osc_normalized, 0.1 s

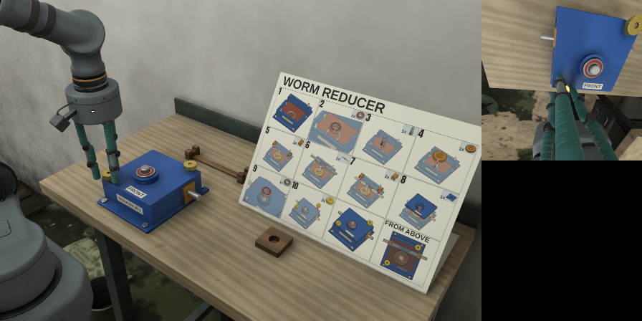R 348 127 85, 0 0 -100, 77 -64 0, 37. Camera -104 -605 629, 65 53 -54, 62 -78 -1

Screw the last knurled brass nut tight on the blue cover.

[-0.001, 0.006, -0.003, -0.007, 0.009, 0.314, 0.43]
